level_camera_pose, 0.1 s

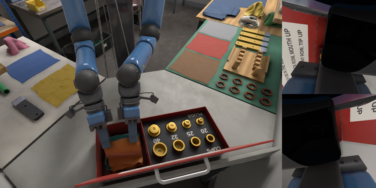R -131 514 203, 21 77 -60, 15 -63 -76, 5. L -38 513 222, 5 77 -63, -16 63 76, 4. Base. Camera 625, -1 77 64, 100 2 0
R467628301521577440515437424005 L491628305505577437484563576004 B500500500

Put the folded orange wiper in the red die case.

R467630302520581445516442420007 L490630307503580441484559579001
